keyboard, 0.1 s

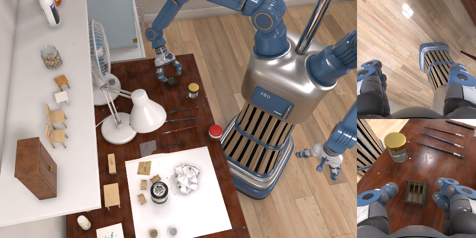R -4 1227 1064, 39 69 -62, -85 0 -53, 64, tips 0 -44 116, 15 43 117, -15 43 117. L 559 1081 510, 0 100 0, -83 0 55, 115, tips 0 72 116, 15 -71 117, -15 -71 117. Camera 1292, 2 84 54, 100 -3 0

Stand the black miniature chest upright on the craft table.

R> a2 r3 s2 q8 z5
